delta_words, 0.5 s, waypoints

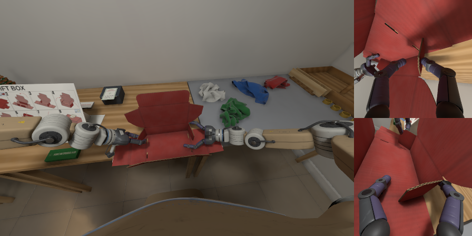R 51 534 325, -92 32 23, 8 -42 90, 99, tips 0 -58 146, 0 58 147. L -177 511 287, 51 77 39, -79 24 57, 32, tips 0 26 147, 0 -23 147. Base. Head -7 51. Camera 1372, 0 77 63, 100 0 0

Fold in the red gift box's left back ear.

R right 2 down 10 tipaway 2 cw 1 tipright 1 close 15t500498501i500492501 L right 72 away 22 tipnear 15 ccw 26 tipleft 4 close 4t500496499i500500500 B500499500
